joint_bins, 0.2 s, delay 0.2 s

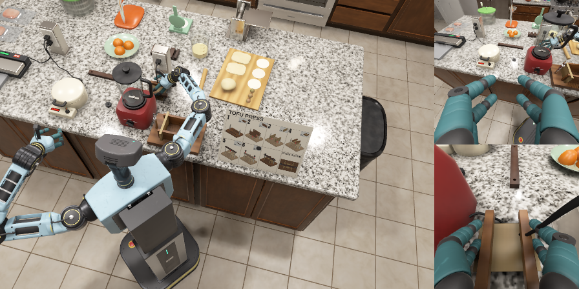R joints 87 70 -97 60 -43 55 -158, 603 -468 49, 56 46 -68, 64 -77 0, 75, tips 18 -47 132, 19 44 132, -19 52 131, -19 -51 131. L joints 107 68 -55 130 -77 75 -58, 402 128 358, 63 -53 -58, -64 -77 0, 34, tips 19 25 131, 19 -25 131, -19 -25 131, -19 25 132. Torso joints 685. Base. Camera -567 92 1576, 37 -34 -87, -62 -78 4

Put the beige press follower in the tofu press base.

131 130 128 130 126 130 130 188 128 128 128 128 128 128 128 128 128 128 129 128 128 128 128 128 128 128 128 78 128 128 128 128 128 128 128 128 128 128 128 128 128 128 128 128
